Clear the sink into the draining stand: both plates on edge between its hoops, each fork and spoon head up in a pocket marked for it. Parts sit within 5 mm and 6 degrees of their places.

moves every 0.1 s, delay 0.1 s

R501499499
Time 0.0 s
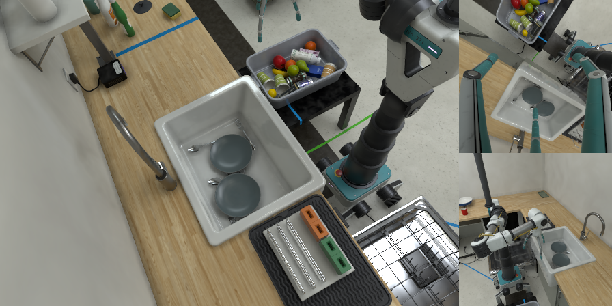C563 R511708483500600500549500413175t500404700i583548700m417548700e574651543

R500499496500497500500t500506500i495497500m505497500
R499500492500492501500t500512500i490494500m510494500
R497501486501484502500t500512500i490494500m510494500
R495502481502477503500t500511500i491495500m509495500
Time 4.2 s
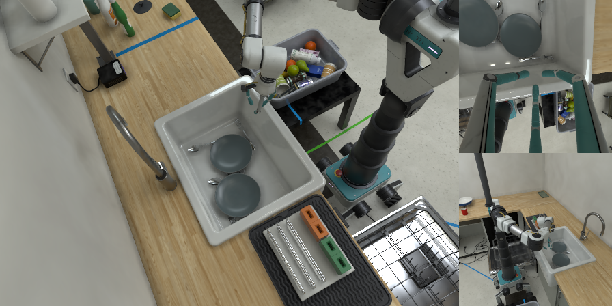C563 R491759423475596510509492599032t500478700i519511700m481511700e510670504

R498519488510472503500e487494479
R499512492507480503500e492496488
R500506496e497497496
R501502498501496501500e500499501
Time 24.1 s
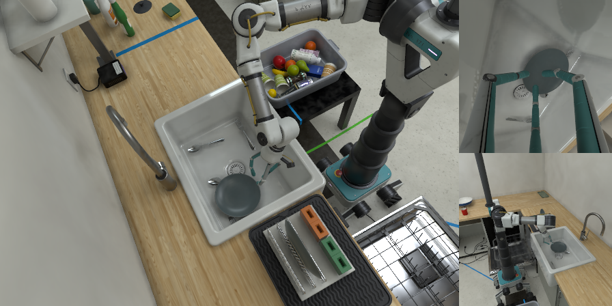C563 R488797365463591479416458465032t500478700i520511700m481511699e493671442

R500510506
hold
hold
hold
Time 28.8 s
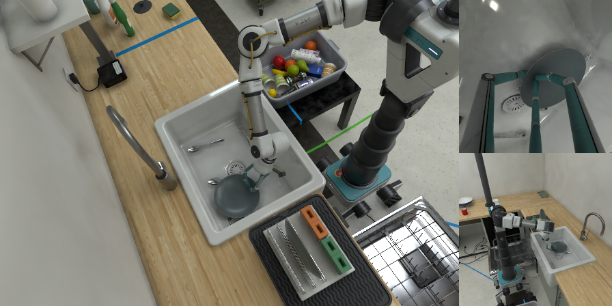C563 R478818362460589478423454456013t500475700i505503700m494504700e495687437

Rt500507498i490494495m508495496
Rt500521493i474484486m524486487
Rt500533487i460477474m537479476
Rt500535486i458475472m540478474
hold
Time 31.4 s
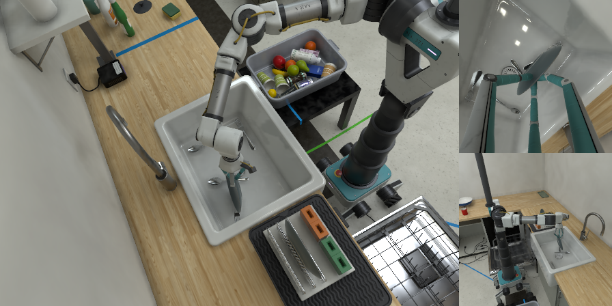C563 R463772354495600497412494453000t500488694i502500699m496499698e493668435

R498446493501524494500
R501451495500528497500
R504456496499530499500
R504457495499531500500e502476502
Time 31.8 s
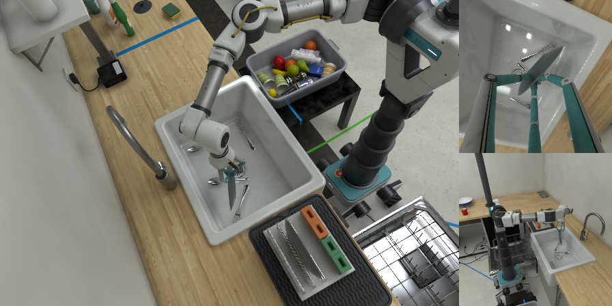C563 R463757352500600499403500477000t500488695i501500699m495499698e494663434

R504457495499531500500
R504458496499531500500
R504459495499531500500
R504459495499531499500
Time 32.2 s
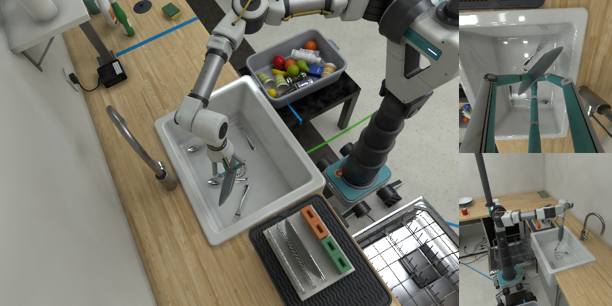C563 R463743351499600497401500514000t500488695i501500699m495499698e494654435

R505460492499530499500
R506461491499530499500
R506464488498530499500
R506466486498531499500
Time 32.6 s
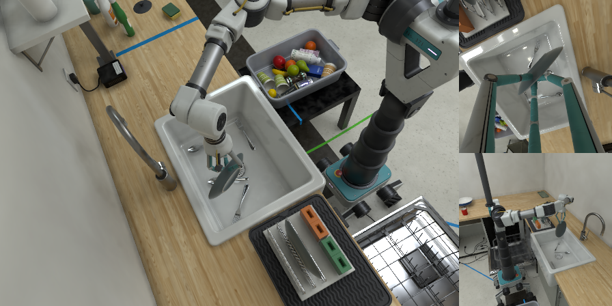C563 R465731348499600496412501548000t500488695i501500699m495499698e496647434

R506468484498531499500
R507470481498531499500e507484485
R508472478498530499500
R508474477498531499500
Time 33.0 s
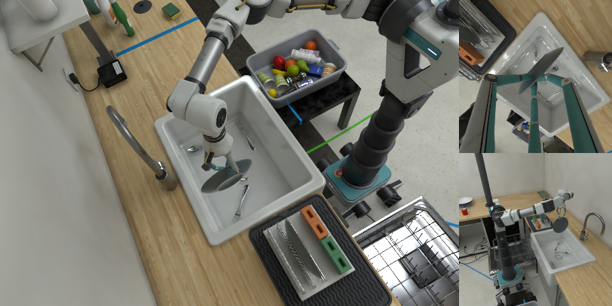C563 R466721342499600494436504577000t500487695i501500699m495499698e497642431

R509477475497531499500
R509478473497531499500
R509480470497530498500
R509480469497530498500
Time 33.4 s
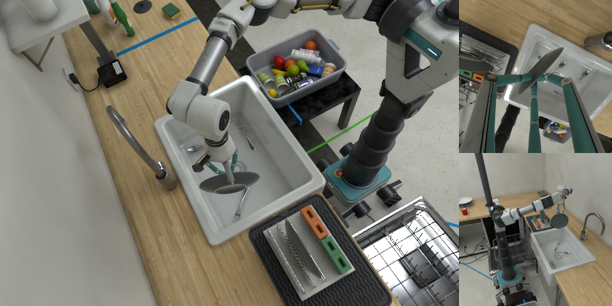C563 R468713333498600492468507594000t500487695i501500699m495499698e500638425

R509482468497530498500
R510482468497530498500
R510482468496531497500
R510482469496531497500
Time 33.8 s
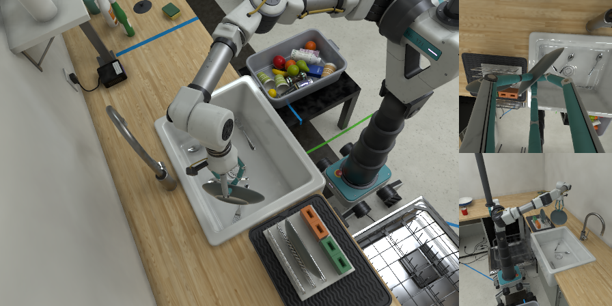C563 R471708322498599489504511599000t500487695i501500699m495499698e504636415

R510482469496531497500
R510482469497530497500
R514483468497530497500
R520486467497530496500
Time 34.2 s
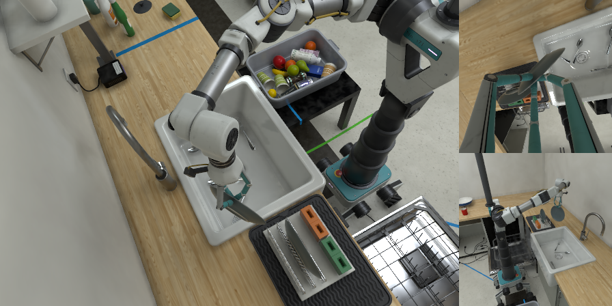C563 R474702311498599486540514591000t500487695i501500699m495499698e508636406

R530490466497530496500
R540493465497530496500
R550497464497529496500
R556500465498527496500e520494477
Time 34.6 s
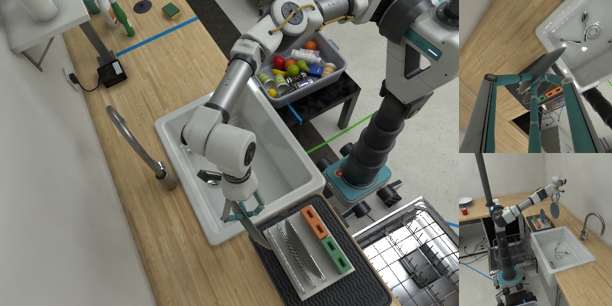C563 R483699299497599484570514570000t500487695i501500699m495499698e514635397

R554502469498524497500
R547502474499520497500
R534501482499515498500
R523501488499510498500t500523491
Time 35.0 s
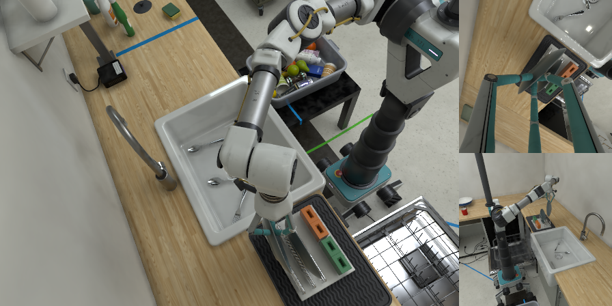C563 R501701289496599483587511548000t500487695i501500699m495499698e521633390

R512499494
hold
hold
hold
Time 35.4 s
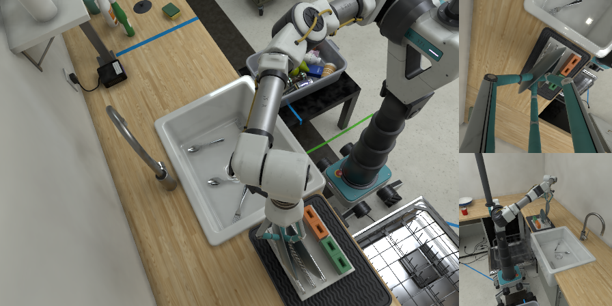C563 R505701286496598483590511542000t500487695i501500699m495499698e523633388

hold
hold
R502498501
R502498502
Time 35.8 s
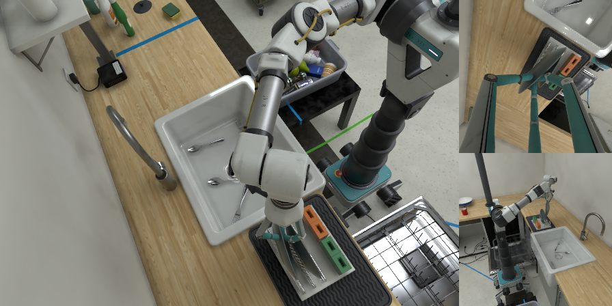C563 R505701286497598483590511543000t500487695i501500699m495499698e523633388

hold
hold
hold
hold
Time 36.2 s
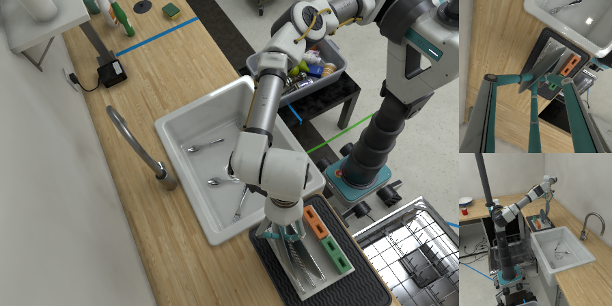C563 R505701287497598483590511543000t500487695i501500699m495499698e523632388

hold
hold
hold
hold
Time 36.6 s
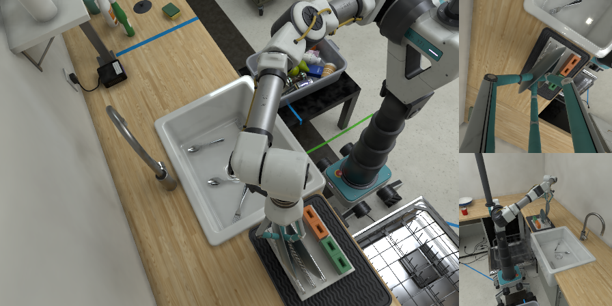C563 R505701287497598483590511543000t500487695i501500699m495499698e523632388

hold
R503499498499496501500
R504501496499491501500
R505502494498487502500
R506503493498485503500
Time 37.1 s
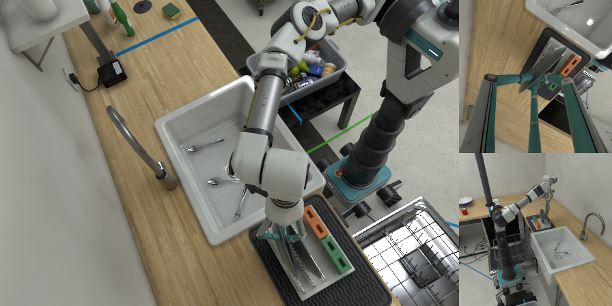C563 R505701286497598482588511546000t500487695i501500699m495499698e522633388

R506503493497485503500
R505502495498487503500
R503500497
hold
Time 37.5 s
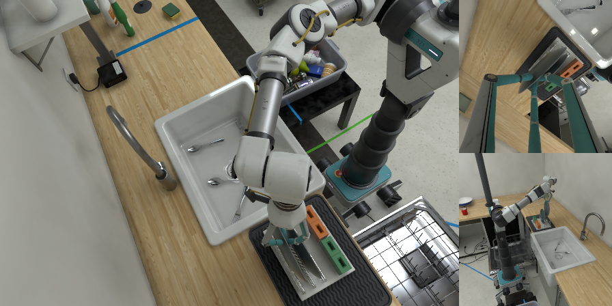C563 R506703284497598479578515560000t500487695i501500699m495499698e522634388

R503498499499499500500
hold
R502498500
hold
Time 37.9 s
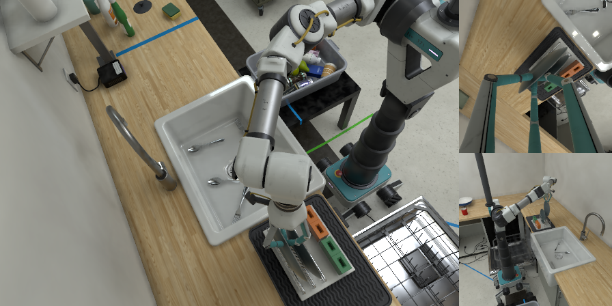C563 R506703283497598478576516563000t500487695i501500699m495499698e522634388

hold
hold
hold
hold
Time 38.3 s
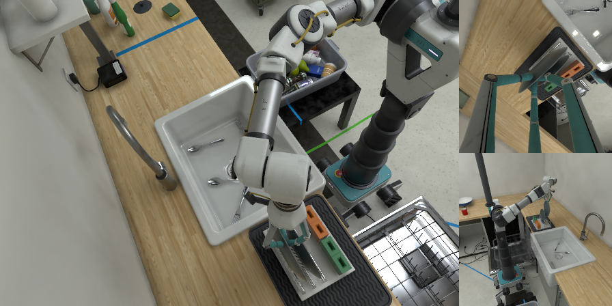C563 R506703283497598478576516563000t500487695i501500699m495499698e521634388

R507503497500500501500
R511509495499499502500
R514517496
R512520499
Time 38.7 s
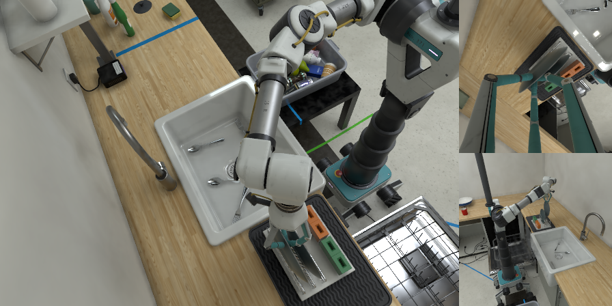C563 R507705282497597478576517563000t500487695i501500699m495499698e522635388

R510520503
R510519504
R511518505
R512518505
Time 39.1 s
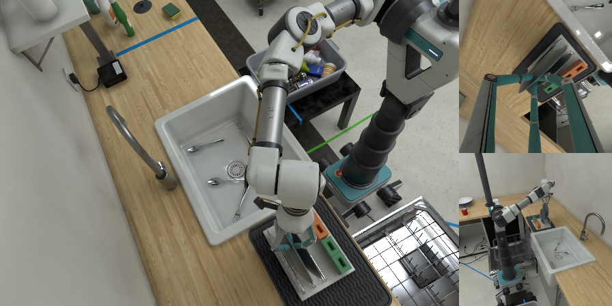C563 R511712283496597477575518563000t500487695i501500699m495499698e520636389

R510520505
R509523504
R506526503
R504528501
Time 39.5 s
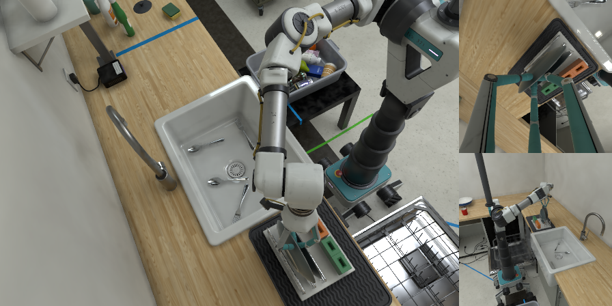C563 R514720284496597477576518563000t500487695i501500699m495499698e519638390

R502526500
R501521499e500511495
R498513498
R495506497
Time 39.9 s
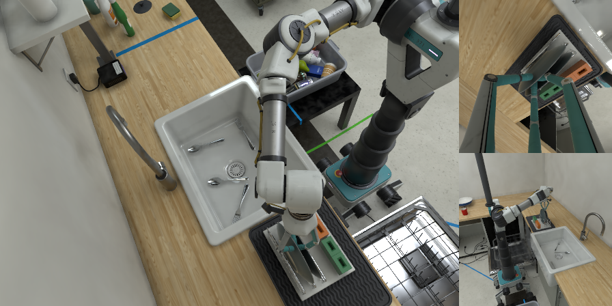C563 R514730284496597477576518563000t500487695i501500699m495499698e518642389

R495501497
hold
hold
hold
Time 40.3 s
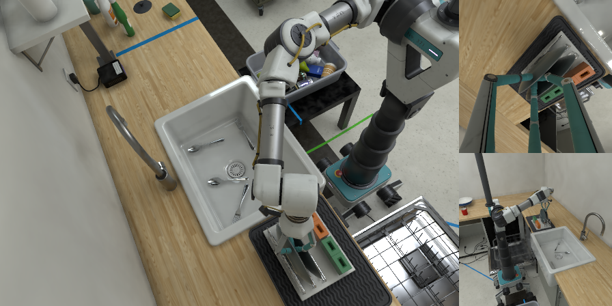C563 R512731283496597477576518563000t500487695i501500699m495499698e518643388

hold
R502500500t500512496i479488488m522490489
Rt500501500i500500501m500500501
Rt500499500i501500500m499500500
Rt500499500i501500500m499500500
Rt500499500i501500499m499500499
Rt500498500i502501499m499501499
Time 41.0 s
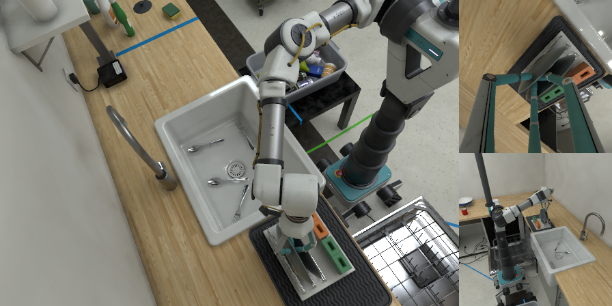C563 R512731283496597477576518563005t500485695i504502700m493500699e518643388

Rt500488502i511506500m490508500
Rt500482503i516509500m487511501
Rt500484503i514508500
Rt500495502m493506501
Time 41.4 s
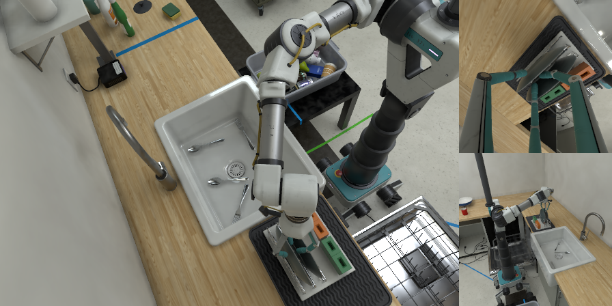C563 R512731283496597477576518563038t500467698i518510699m481509699e518643388

R502495500t500502501m498503500
R502489502t500505500m499502500
R502481504t500505500
R502476506t500505500
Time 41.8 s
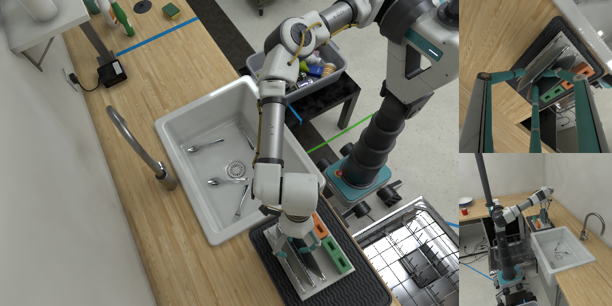C563 R512729284496597477576518563040t500469699i521512699m479512699e518643388

R503473508t500504500
R502470509t500503500
R502470510t500502500
R500473510
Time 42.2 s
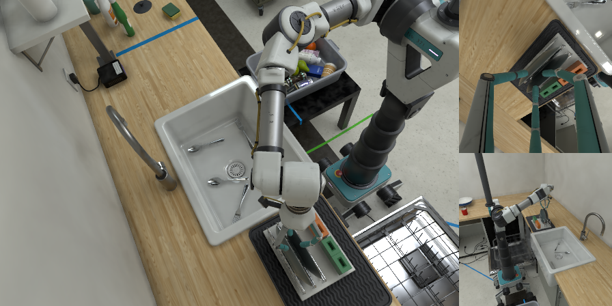C563 R512720286496597477575518563037t500475699i521512699m479512699e517637391

R501481508
R501489504
hold
hold
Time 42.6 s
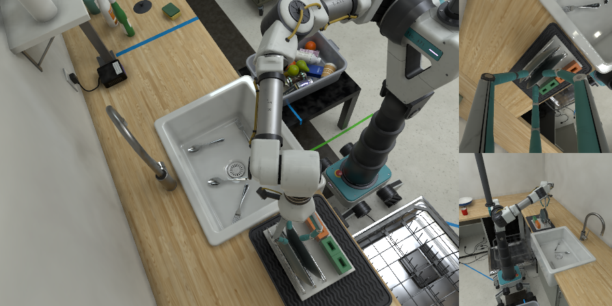C563 R512714289496597477576518563036t500475699i521512699m479512699e517633395

hold
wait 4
R500501497502504496500t500504500i497498500m504498500
R497502495504509492500
R494505491507515486500t500504500i497498500m504498500
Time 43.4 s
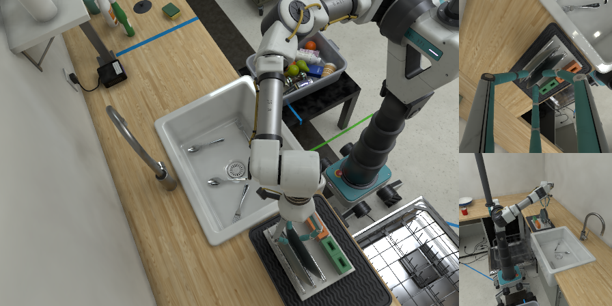C563 R512714289498598478577516562032t500478699i519511699m481511699e517635393

R493508489509517484500t500503499i496498499m504498499
R496516490508514487500t500510497i488493496m512493496
R500523491505509492500t500501500i499500500m501499500
R503526494t500504500i495497499m506496499
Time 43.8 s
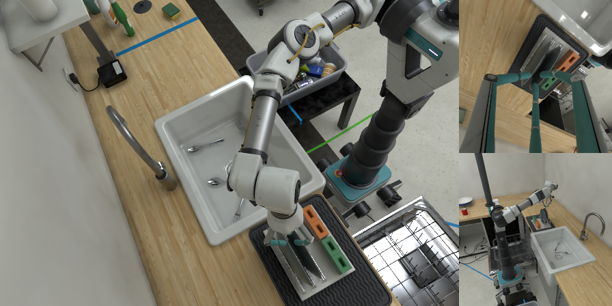C563 R510717286510598486587498549018t500484698i513507697m487508698e521644385

R503524496500502499500t500495502i506504503m493504503
R502519497
R501515497
R501511497
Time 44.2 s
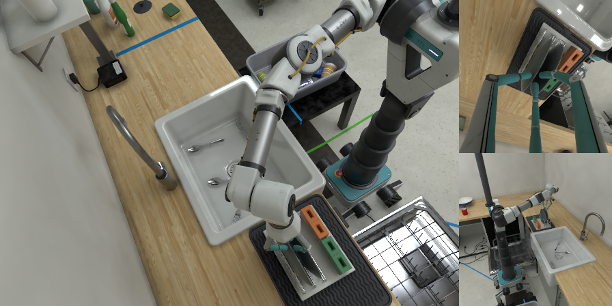C563 R510726284513598487589494545023t500482699i515509699m485509699e522651382

R501509498
R501505498
hold
R501500500
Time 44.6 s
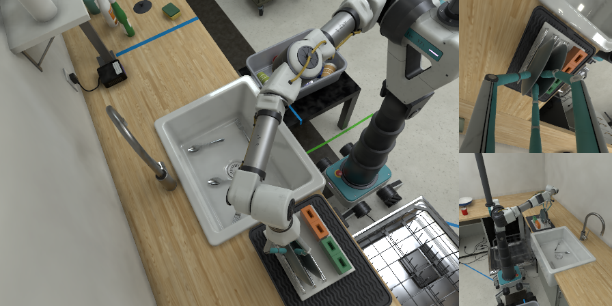C563 R510730284513598487589494545026t500481699i516510700m483510700e522653380

hold
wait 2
Rt500502500i497498500m503498500
Rt500505500i495497500m505497500
Rm505497500
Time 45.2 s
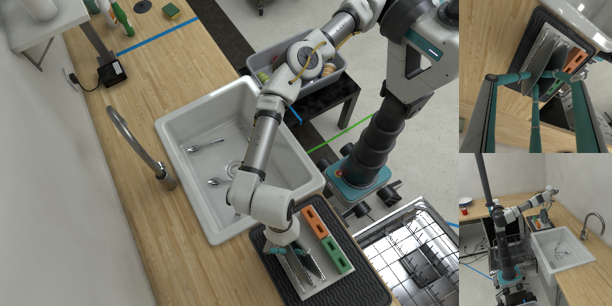C563 R510730283513598487589494545024t500482699i516509700m484509700e522654380

Rt500505500i495497500m505497500
Rt500505500i495497500m505497500
Rt500499500i495497500m505497500
Ri495497500m506497500
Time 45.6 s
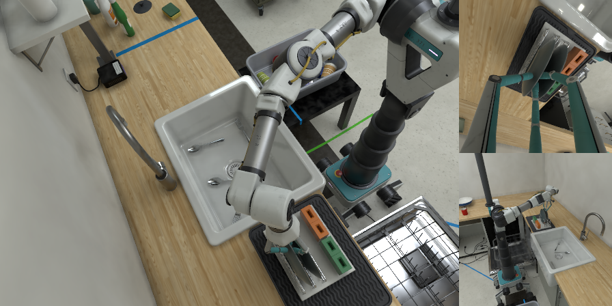C563 R510730283513598487589494545011t500487700i509506700m490506700e522654380

Ri495497499m506496499
Rt500502500i498499499m503498499
Rt500515495i483490492m517490491
Rt500513496i486492493m514491493
Rt500507498i491495496m509495496
hold
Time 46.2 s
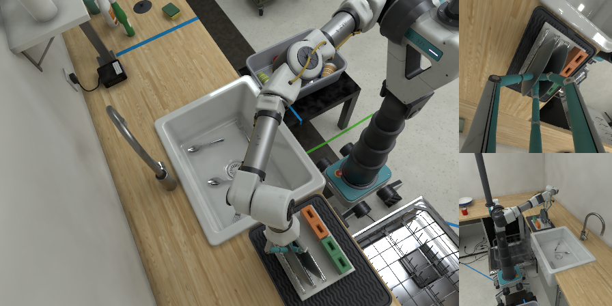C563 R510730283513598487589494545003t500487699i505503699m496503699e522654380

hold
hold
hold
R502498501
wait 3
R501499502
R500499504
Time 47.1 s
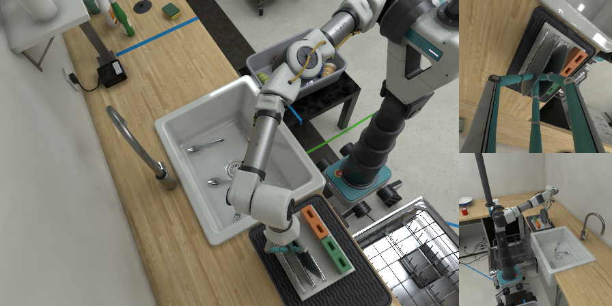C563 R510730284513598487589494545003t500487699i505503699m496503700e522653381

hold
hold
hold
hold
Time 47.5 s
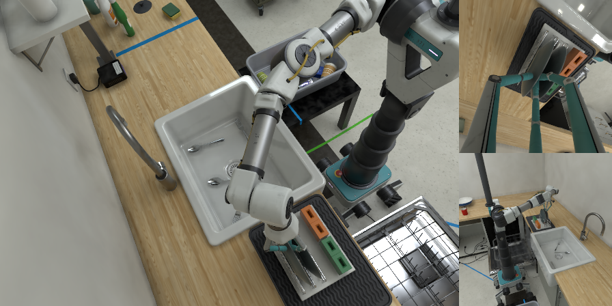C563 R510730284513598487589495545003t500487699i505503699m496503699e521653382

Rt500506498i494496497m506495497
Rt500501499i501500498m499500498
Rt500495500i509505500m491505500
Rt500494500i511506500m488506500
Rt500494501i511505501m489505501
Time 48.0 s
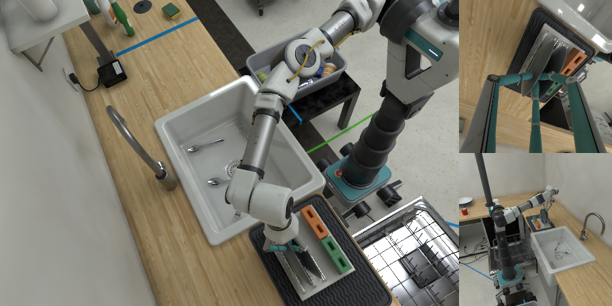C563 R510730285513598487589494545013t500484699i510506699m490506699e521653382

Rt500498501i505502501m495502501
R502497501m499500500
R503494502
R503490503i499500500
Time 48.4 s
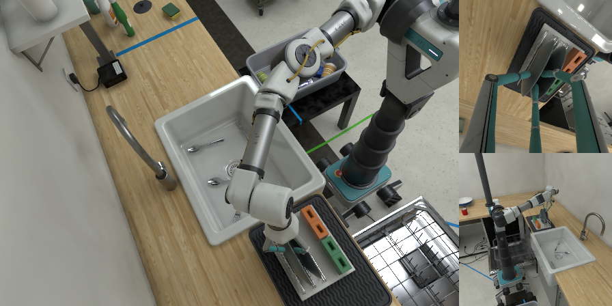C563 R510730285513598487589494545027t500481700i518510700m483510700e521653382

R503488503
R502484503
R501478504
R500473504
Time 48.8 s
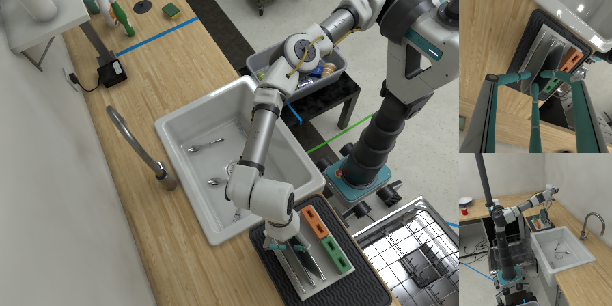C563 R510725286513598487589495545026t500481700i517510700m483509699e521650383

R499471505
R500477503
R501486502
hold
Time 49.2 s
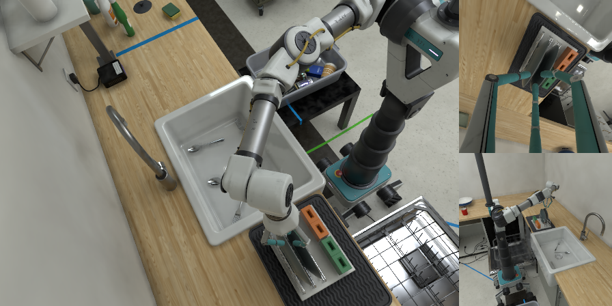C563 R509717287513598487589495545026t500481700i517510700m483509699e520646384

hold
hold
B499500501
B492499509
B478498525
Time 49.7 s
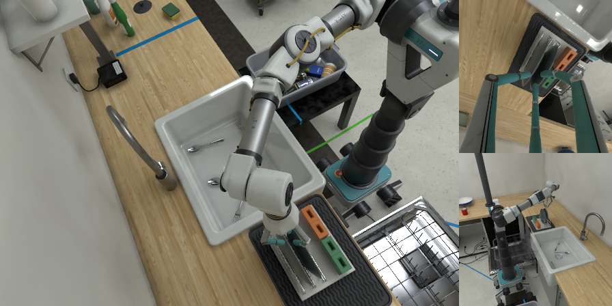C563 R509716287513598487589494545026t500481700i517510700m483509699e521645384

B462496543
B450495557
B443493564
B441493565
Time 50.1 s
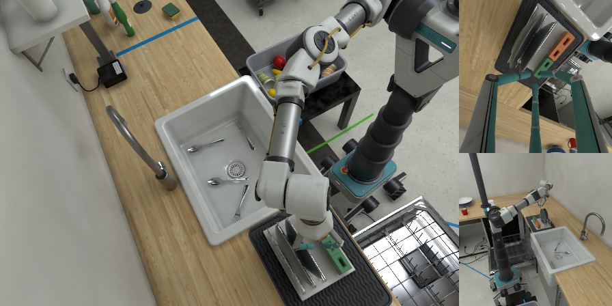C563 R539716284515598489582494556026t500481700i517510700m483509699e541645382

B446493561
B456495550
B470497534
B486499515
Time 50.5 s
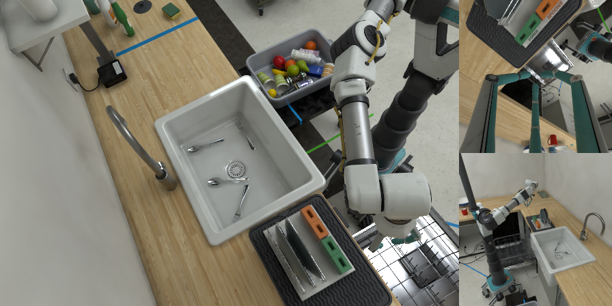C563 R574716285515598491573495568026t500481700i517510700m483509699e557645382

hold
hold
hold
R504497502500500500500
